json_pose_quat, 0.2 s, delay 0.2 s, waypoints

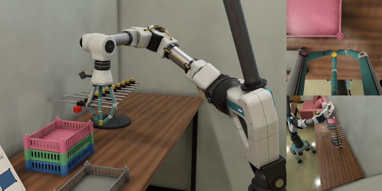R 590 -245 144, 5 -3 -100, -86 -50 -3, 12, tips 0 -13 198, 11 6 198, -10 6 198. Base. Camera 723 1166 597, -20 -95 -24, -98 21 0
{"arm": {"position": [0.590, -0.245, 0.144], "rotation": [0.002, -0.866, 0.499, -0.029], "gripper": 0.012, "thumb": [0.000, -0.013, 0.198], "index": [0.011, 0.006, 0.198], "middle": [-0.010, 0.006, 0.198]}, "base": [0.000, 0.000, 0.000]}

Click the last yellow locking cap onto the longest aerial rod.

{"arm": {"position": [0.576, -0.355, 0.194], "rotation": [-0.001, -0.875, 0.484, -0.002], "gripper": 0.000, "thumb": [0.000, -0.002, 0.194], "index": [-0.005, -0.003, 0.191], "middle": [0.005, -0.003, 0.191]}, "base": [0.000, -0.001, 0.000]}
